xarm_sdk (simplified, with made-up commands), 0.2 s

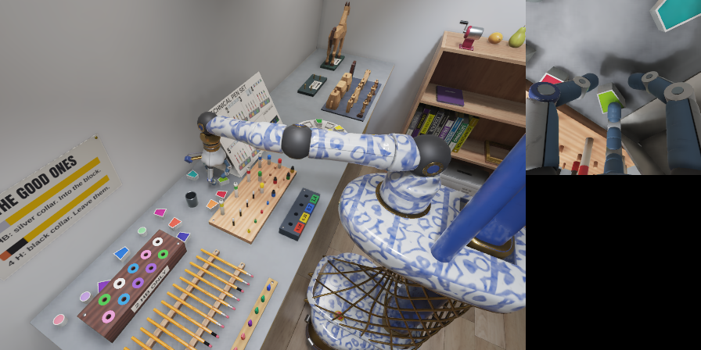R 697 98 34, 0 1 -100, 29 -96 -1, 39, tips 0 -28 147, 24 14 146, -22 14 145. Base. Camera 178 704 822, 33 -63 -70, -88 -47 2
arm.set_servo_cartesian([697.5, 98.3, 34.1, -179.5, 0.0, 17.0])
arm.set_gripper_position(233)
arm.move_thumb(0.0, -28.3, 146.5)
arm.move_index(24.4, 14.2, 146.4)
arm.move_middle(-21.7, 14.1, 145.4)
base.move(0.0, 0.0, 0.0)

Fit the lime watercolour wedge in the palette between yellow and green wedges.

arm.set_servo_cartesian([690.3, 107.5, 31.9, -179.4, 0.0, 17.0])
arm.set_gripper_position(248)
arm.move_thumb(0.0, -27.8, 146.5)
arm.move_index(24.0, 14.2, 146.4)
arm.move_middle(-25.2, 14.0, 146.6)
base.move(-0.1, 0.0, 0.0)
